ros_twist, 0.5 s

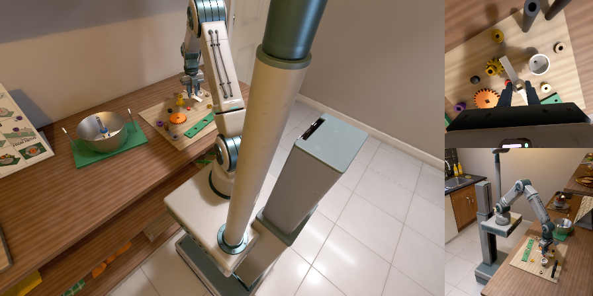R 557 -247 87, 1 0 -100, -36 -93 0, 27. Base. Camera -166 336 678, 43 -52 -74, -72 -69 6

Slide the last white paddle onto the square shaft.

twist: {linear: {x: 0.025, y: 0.220, z: 0.079}, angular: {x: 0.00, y: 0.00, z: 0.63}}
gripper: {position: 0.001}
cmd_vel: {linear: {x: 0.000, y: 0.000}, angular: {z: 0.000}}
